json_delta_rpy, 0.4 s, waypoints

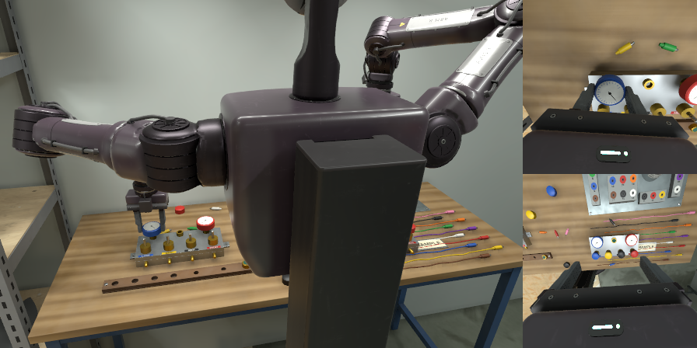R 405 -314 344, 0 0 -100, 0 -100 0, 110. L 473 329 73, 0 0 -100, -10 -100 0, 55. Base. Camera -478 201 673, 89 -19 -42, -21 -98 1

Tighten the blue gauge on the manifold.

{"right": {"position": {"x": 0.2, "y": -0.1, "z": -0.2}}, "left": {"position": {"x": 1.0, "y": 0.3, "z": 0.2}, "rotation": {"roll": -0.4, "pitch": -0.7, "yaw": -50.4}, "grip": 0.46}, "base": {"forward": 0.0, "left": -0.1, "turn_left": 0.0}}
